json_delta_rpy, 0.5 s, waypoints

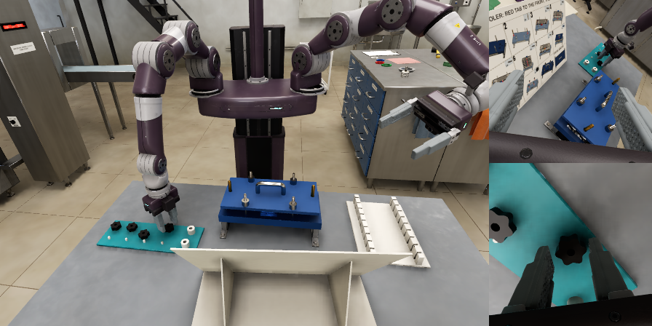R 446 -278 41, 1 0 -100, -82 58 0, 39. L 512 329 372, 27 -88 -40, -87 -40 29, 94. Base. Camera 1075 39 651, -85 -8 -52, -7 100 -4

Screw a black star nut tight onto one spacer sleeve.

{"right": {"position": {"x": 0.3, "y": -0.7, "z": -15.5}, "rotation": {"roll": -0.3, "pitch": -0.3, "yaw": 0.0}}, "left": {"position": {"x": 0.1, "y": 0.2, "z": -0.1}, "rotation": {"roll": 0.2, "pitch": 0.0, "yaw": -0.2}}}
